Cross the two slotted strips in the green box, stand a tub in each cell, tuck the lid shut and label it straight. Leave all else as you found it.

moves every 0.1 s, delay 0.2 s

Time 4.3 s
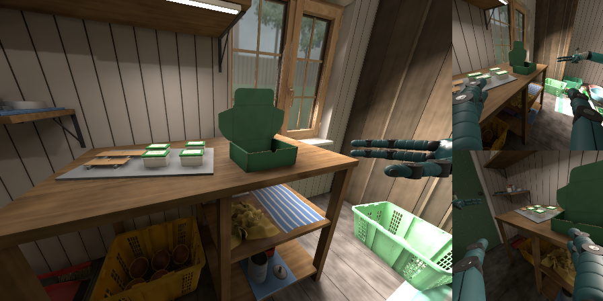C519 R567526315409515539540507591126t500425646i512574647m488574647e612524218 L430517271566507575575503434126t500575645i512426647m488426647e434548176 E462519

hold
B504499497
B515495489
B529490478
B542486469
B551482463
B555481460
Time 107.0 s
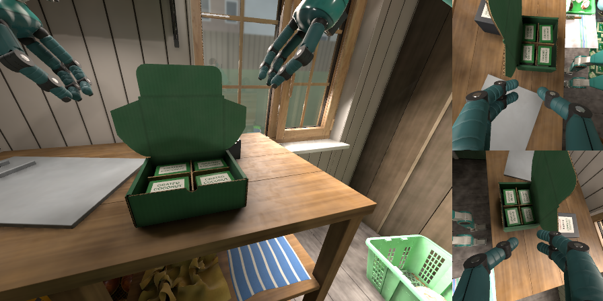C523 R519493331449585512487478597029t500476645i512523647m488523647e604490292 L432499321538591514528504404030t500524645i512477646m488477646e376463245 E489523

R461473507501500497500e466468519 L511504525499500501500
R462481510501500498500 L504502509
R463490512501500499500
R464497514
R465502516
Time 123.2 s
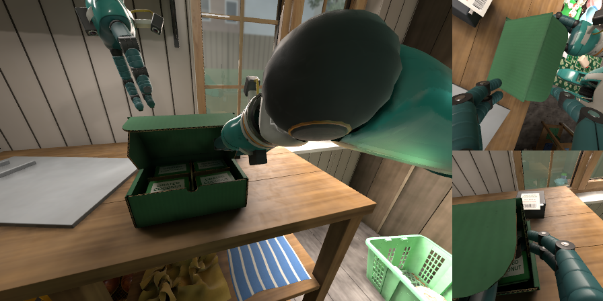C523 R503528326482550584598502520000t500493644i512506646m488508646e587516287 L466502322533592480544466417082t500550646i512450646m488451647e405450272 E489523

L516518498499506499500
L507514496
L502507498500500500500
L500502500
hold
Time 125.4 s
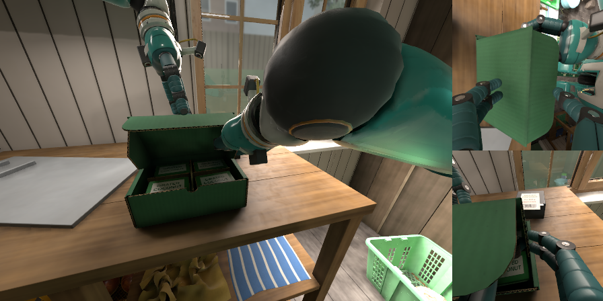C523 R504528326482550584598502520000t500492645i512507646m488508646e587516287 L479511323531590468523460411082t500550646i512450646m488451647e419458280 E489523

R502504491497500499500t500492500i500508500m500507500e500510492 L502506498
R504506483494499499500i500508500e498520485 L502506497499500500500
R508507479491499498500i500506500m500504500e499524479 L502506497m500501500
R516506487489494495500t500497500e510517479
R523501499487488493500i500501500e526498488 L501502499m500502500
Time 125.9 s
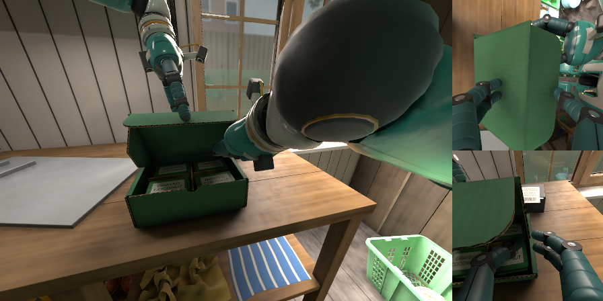C523 R505531321481556581598502521015t500484645i512515646m488516647e587520284 L480513322531590468524460411084t500550646i512450646m488449647e419459280 E489523

R527501506485484492500t500499501 L500502499
R527499509484482492500 L500501499500500500500t500497500i500503500m500501500
R527499509485481491500 L500503499504500501500t500490499i500509500m500509500
R525497509488481490500t500498500i500502500m500502500 L501505498508500502500t500479498i500517500m500517500
R519495508496481489500 L501505497509500502500t500486499i500511500m500513500
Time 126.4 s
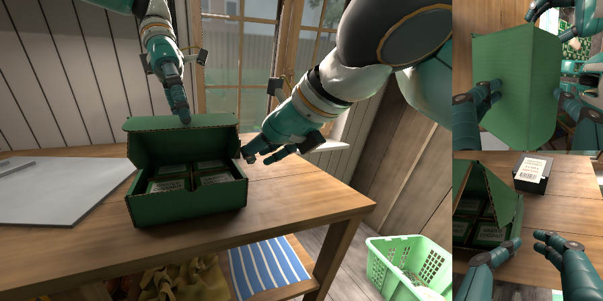C523 R517532321474577558589497545018t500482646i512517646m488517647e600518279 L480514322530590469524461411082t500549646i512452646m488449646e418459280 E489523

R513493507504481489500 L500505498510500502500t500491500i500508500m500513500
R509492506510482489500 L500506498510500503500t500501500i500501500m500505500
R507492505514482488500 L500506499510500503500t500496500i500504500m500508500
R506491505517481488500e514482497 L500506499510500503500t500495500i500504500
R505490506518480488500e516481495 L500505500510500503500t500496500i500503500m500503500
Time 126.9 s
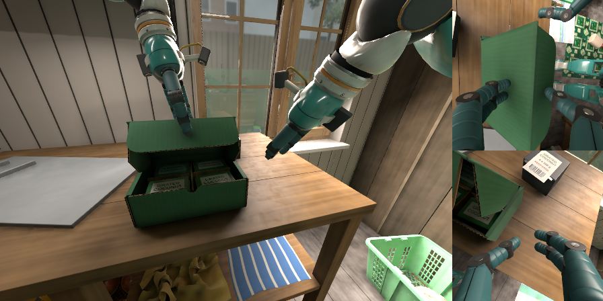C523 R525530325473582550569481569022t500480646i512519647m488519647e611505280 L481517321526595484525477406057t500536645i512465646m488460647e413457277 E489523

R504490506518480488500e516482493 L500505500510500502500t500501500i500499500m500499500
R504490506519480488500 L499506500510500502500t500503500i500497500m500496500
R505490506519479488500 L499507500510500503500m500497500
R505490506519479488500 L500507499510499503500t500499500i500499500m500501500
R505489507519480488500 L500506498509499502500t500499500i500499500m500502500
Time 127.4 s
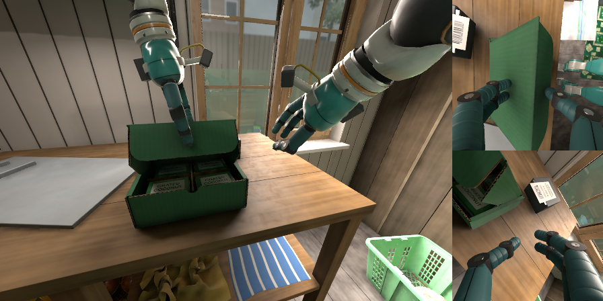C523 R528524328469568567529440574022t500480646i512519647m488519647e619495277 L481520321521598503526498403057t500538645i512466647m488462647e409454275 E489523

R505490507519480488500 L501507496508500502500
R505490507519479488500 L501509495507500502500
R505490507518480489500 L501509494507500502500t500498500m500502500
R504492505515484491500 L501509494507500502500e500496499
R503494504511489494500 L502509495506500502500
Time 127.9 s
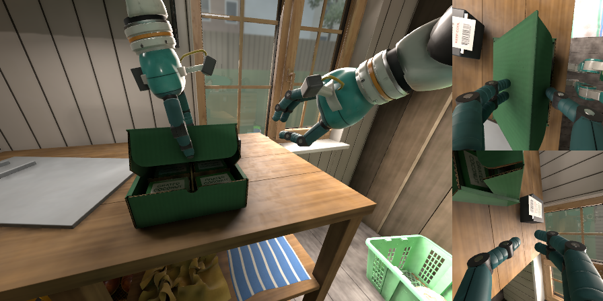C523 R531517332455551573487415551022t500480646i512519647m488519647e628485269 L481523319517597518526514404058t500538645i512465646m488462647e407452274 E489523

R502497503506494497500 L501509495506500502500m500503500
L501509495505500501500t500497500
L501506497503500501500m500504500
Li500501500
L500502500500500500500m500505500
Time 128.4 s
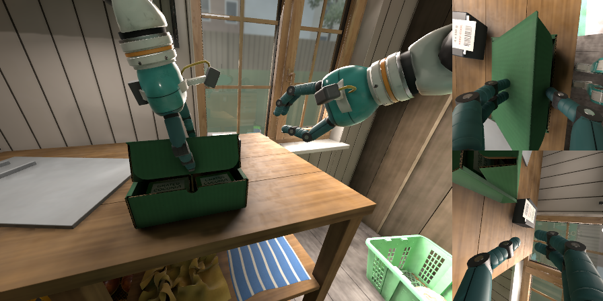C523 R532515334449545573474410536022t500480646i512519647m488519647e632479265 L482527317514595529525525406059t500538645i512464647m488461647e407452273 E489523

L500502500
hold
L500502500i500502500m500504500
L500504499501500500500t500494500i500505500m500505500
L500506499502500501500
L500508498503500501500
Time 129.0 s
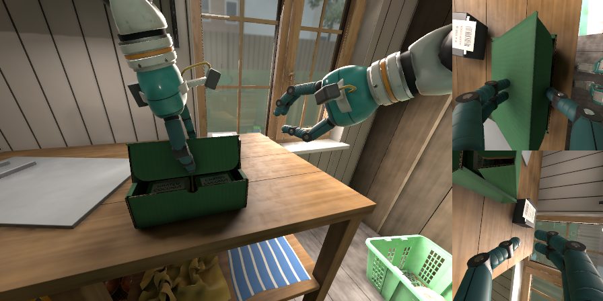C523 R532515334449545573474410536022t500480646i512519647m488519647e632479265 L482527317514594530525526407058t500538645i512464647m488461647e407452273 E489523

R500500500 L501508498503500501500
L501508498502500500500
L501507498501500500500t500497500i500502500m500503500
L500507498t500499500i500501500m500501500
L501507498t500500499i500499500m500500501
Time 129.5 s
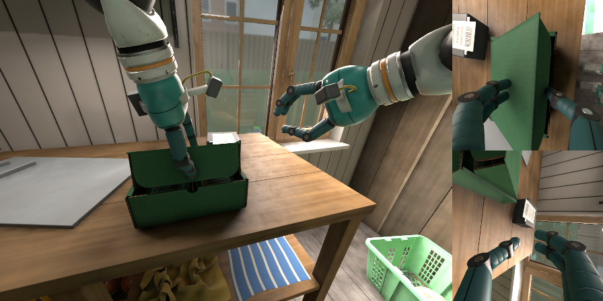C523 R531515333449545573474410536022t500480646i512519647m488519647e632479265 L482530316513593536525532408055t500536646i512466647m488462647e407453274 E489523

L501507498498500499500t500501500i500498500m500499500
L501507497496500499500t500502500i500497500m500498500
L500507497494500499500t500503500i500496500m500498500
L501508496493500499500m500499500
L501507497494500499500
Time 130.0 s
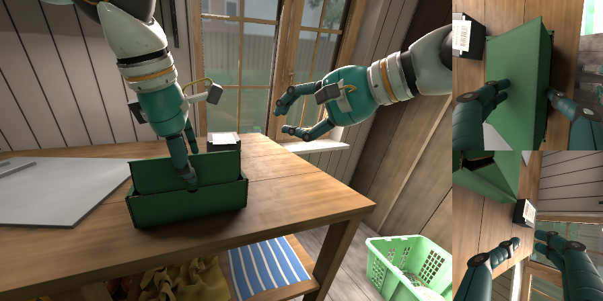C523 R531515333449545573474410536022t500480646i512519647m488519647e632479265 L483532314514592536525532408059t500538645i512464647m488459647e407454274 E489523

L501507497495500499500t500502500i500498500m500500501
L501507497495500499500i500499500
L501507498496500499500
L500507498496500498500m500503500
L500507498496500498500
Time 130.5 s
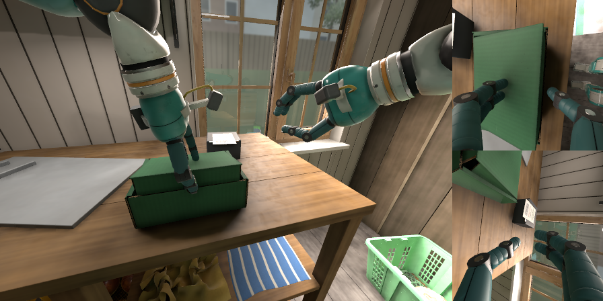C523 R531515333449545573474411536022t500480646i512519647m488519647e632479265 L483535312515595527525523406067t500541645i512461647m488454647e407456274 E489523

L501507498496500499500m500504500
L501508498496500500500m500505500
L501508498496499500500m500506500
L501507498496499499500m500507500
L500506498497500499500m500507500
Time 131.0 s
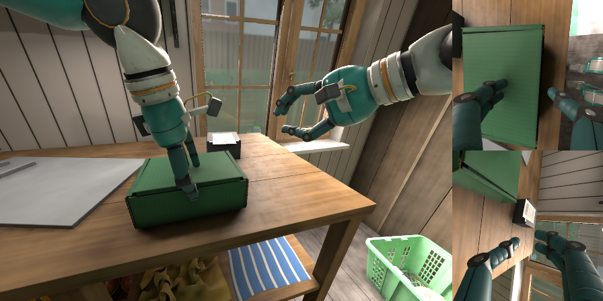C523 R531515333449545573474411536022t500480646i512519647m488519647e632479265 L483538311517596522525517405068t500542645i512461647m488453647e407459274 E489523

Lm500508500
hold
Lm500509500
Lm500510500
R496505506501497501500 L500502498t500493500i500507500
R486517521505490505500 L500497498t500488500i500512500m500513501e500495500
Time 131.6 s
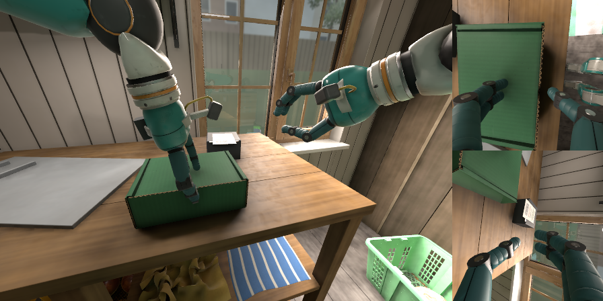C523 R532515333449545573474411536022t500480646i512519647m488519647e632479265 L483539311517596521526516405068t500542645i512461647m488453646e407459275 E489523

R478527534508484509500 L499490500497498499500t500488500i500512500m500513501
R475532538509482510500 L496483503497494498500t500488500i500512500m500512500
R475531537509482510500 L492481506496488496500t500495500i500505500m500512500
R475531532508485508500 L487486508494480494500t500495500i500505500m500512500
R477530526506490506500 L483491510492474493500t500497499m500501499
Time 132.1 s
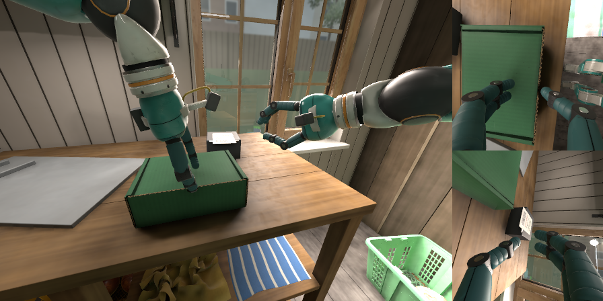C523 R523525345431532565478405523022t500480646i512519647m488519647e626492269 L483535311518597519530513405042t500529646i512473647m488467647e406456274 E489523

R478528520503495503500 L482493511491472492500t500489497i500509498m500504498
R482523513 L481494511491471492500t500498500i500502500m500502500
R491511507 L481493511491470492500t500491498i500507498m500510499e487498491
R498504501 L481494510490470492500t500503502i500498501m500503501
L481493510490471493500
